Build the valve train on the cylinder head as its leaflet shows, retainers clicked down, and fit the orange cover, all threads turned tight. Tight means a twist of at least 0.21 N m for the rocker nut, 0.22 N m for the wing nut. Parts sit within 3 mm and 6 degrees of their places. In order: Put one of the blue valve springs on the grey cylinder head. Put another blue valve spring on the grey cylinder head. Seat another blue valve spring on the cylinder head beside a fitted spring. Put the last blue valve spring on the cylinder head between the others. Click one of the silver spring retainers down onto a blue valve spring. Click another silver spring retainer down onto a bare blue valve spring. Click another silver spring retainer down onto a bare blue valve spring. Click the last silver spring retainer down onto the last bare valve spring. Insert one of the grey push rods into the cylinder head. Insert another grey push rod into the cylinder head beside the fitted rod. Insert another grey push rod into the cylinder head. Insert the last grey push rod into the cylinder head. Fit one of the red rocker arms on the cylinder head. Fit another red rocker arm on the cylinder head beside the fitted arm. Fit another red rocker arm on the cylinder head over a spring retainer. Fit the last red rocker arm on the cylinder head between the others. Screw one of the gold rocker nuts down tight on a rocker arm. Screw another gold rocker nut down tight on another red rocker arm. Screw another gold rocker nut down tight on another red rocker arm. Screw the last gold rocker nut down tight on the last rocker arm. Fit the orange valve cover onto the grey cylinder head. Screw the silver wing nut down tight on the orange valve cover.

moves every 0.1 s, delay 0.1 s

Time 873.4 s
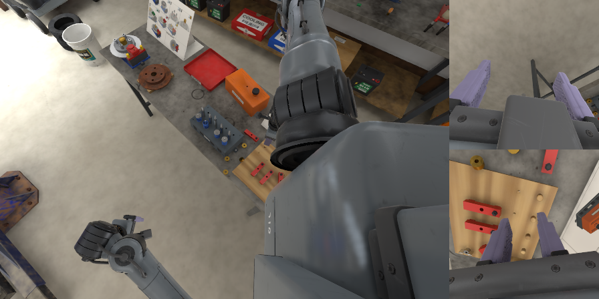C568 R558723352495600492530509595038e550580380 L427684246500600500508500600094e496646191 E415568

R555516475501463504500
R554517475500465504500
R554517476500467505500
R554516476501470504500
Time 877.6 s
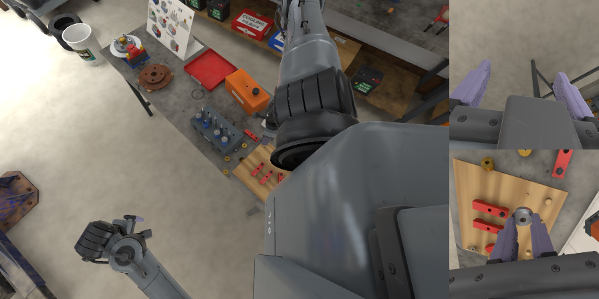C568 R549722353493598484541518589022e550581380 L427684246500600500508500600094e496646191 E415568

R444480522495538493500
R444480521495537493500
R444481521495536493500
R443481522495535492500
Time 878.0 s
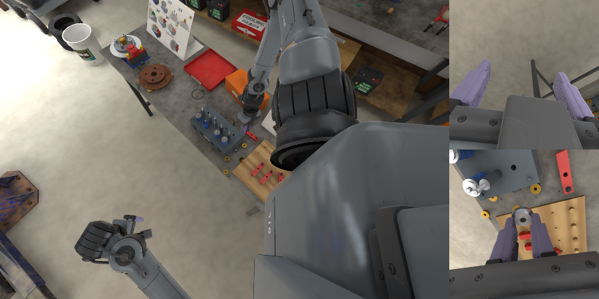C568 R524713363493598480584517551022e541571381 L427684246500600500508500600094e496646191 E415568

R443481522496533492500
R443481521496530493500
R444486521496527494500
R444494522497525494500
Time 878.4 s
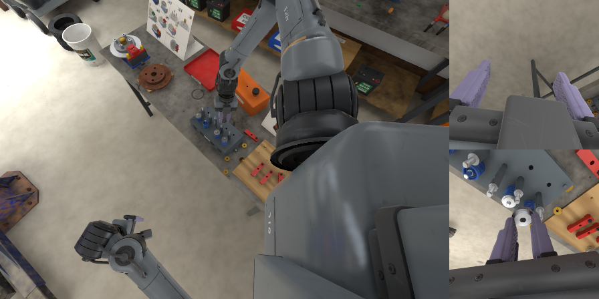C568 R498705373493597476600508504022e539570381 L427684246500600500508500600094e496646191 E415568

R452507519498520495500
R466523513499513496500
R478532506499507497500
R485533501500504499500
